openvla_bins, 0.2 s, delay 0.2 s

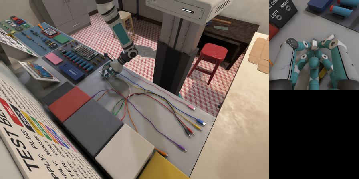R -202 -99 891, -72 58 38, 52 11 84, 23, tips 0 -29 146, 28 -9 147, 6 7 147, 12 -17 93, -7 -3 146. Base. Camera 669, -3 -60 -80

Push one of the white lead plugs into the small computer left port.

128 124 123 128 128 128 35 128 128 128 128 128 128 128 128 128 128 128 128 128 128 128 128 128 128
